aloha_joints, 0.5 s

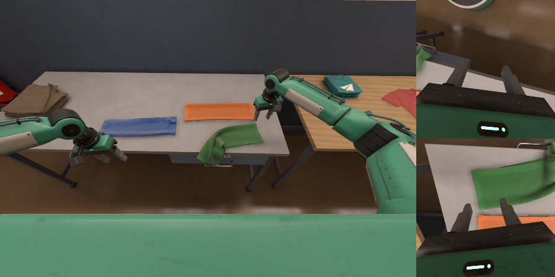R joints 64 39 -69 82 69 -91 28, 665 -267 972, -1 0 -100, -20 98 0, 55. L joints 100 80 -121 125 87 -65 44, 416 364 1001, -1 -18 -98, 0 98 -18, 65. Torso joints 762. Base. Head 0 54. Camera 127 1 1543, 58 0 -81, 0 -100 0
[1.750, 1.388, -2.118, 2.178, 1.520, -1.130, 0.759, 0.59, 1.110, 0.676, -1.203, 1.424, 1.211, -1.587, 0.482, 0.50, 0.762, 0.000, 0.000, 0.000, 0.000, 0.948]

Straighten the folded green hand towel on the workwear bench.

[1.750, 1.388, -2.118, 2.178, 1.520, -1.130, 0.759, 0.59, 1.030, 0.581, -1.227, 1.234, 1.141, -1.455, 0.411, 0.50, 0.762, 0.000, 0.000, 0.000, 0.000, 0.948]
